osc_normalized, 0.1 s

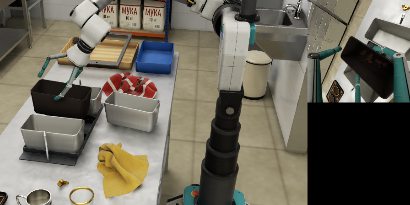R 664 134 189, 58 -2 -82, -82 3 -58, 116, tips 0 -70 199, 56 27 200, -55 27 200. Base. Camera 173 1416 926, 8 -85 -51, -99 -11 3

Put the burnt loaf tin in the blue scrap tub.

[-0.029, -0.077, 0.119, 0.002, 0.000, -0.072, -0.15, 0.000, 0.000, 0.000, 0.000, 0.000, 0.000, 0.000, 0.000, 0.000, 0.000, 0.000, 0.000]
